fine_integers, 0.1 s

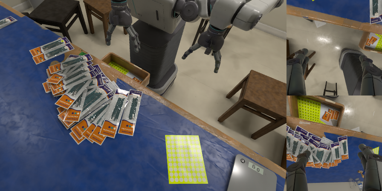R 578 131 1002, 15 15 -98, -27 96 11, 124, tips 0 -71 146, 12 70 147, -12 70 147. L 438 455 982, 2 1 -100, 14 -99 -1, 126, tips 0 75 145, 12 -74 147, -12 -74 147. Camera 1007 507 1474, -47 -27 -84, -57 82 5
57814,13111,100234,-3986,29399,1992,12443,0,-7121,14635,1152,7032,14724,-1151,7032,14724,43797,45498,98165,-31211,-2258,-339,12610,0,7514,14544,1151,-7408,14653,-1151,-7408,14653

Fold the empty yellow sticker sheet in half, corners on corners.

58730,15315,98592,-5619,28177,2962,12239,0,-7121,14535,1152,6932,14624,-1151,6932,14624,48152,47659,96578,-31062,-3203,-707,12610,0,7514,14544,1151,-7410,14652,-1152,-7410,14653
